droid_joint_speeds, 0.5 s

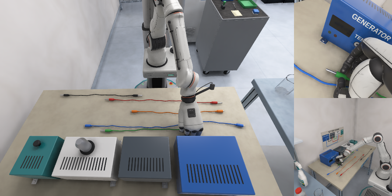R joints -16 18 113 -14 14 23, 653 193 847, -1 14 -99, 100 3 -1, 5, tips 24 41 154, 27 74 157, 9 62 105, -14 57 94, -30 55 85. Torso joints 427. Base. Camera 955 -2 1564, -58 -7 -81, -3 100 -6

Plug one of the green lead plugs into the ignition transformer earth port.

[0.02, 0.00, 0.01, 0.27, -0.03, -0.23, 1.00, 0.002, 0.005, -0.002, 0.002, -0.007, -0.002, 0.000, -0.002, -0.015, 0.000, 0.000, -0.016, 0.002, 0.002, -0.012, 0.000, 0.000, 0.000, 0.000]
